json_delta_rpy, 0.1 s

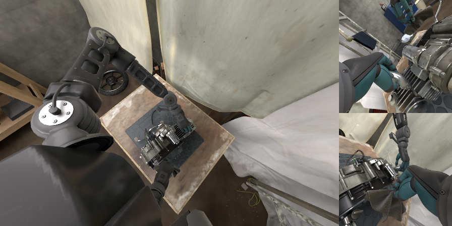R 164 26 223, 29 5 -96, 79 55 27, 0, tips 11 40 124, 22 50 126, 3 54 128, -12 47 122. L 368 151 194, 24 -19 -95, 18 97 -15, 21, tips 10 -31 123, 20 -65 125, 3 -69 125, -14 -84 121. Base. Camera 192 47 889, 21 31 -93, 83 -56 0

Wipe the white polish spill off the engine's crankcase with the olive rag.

{"right": {"position": {"x": 6.8, "y": -5.8, "z": -2.1}, "rotation": {"roll": -0.4, "pitch": 0.3, "yaw": 2.0}}, "left": {"grip": 0.06}}
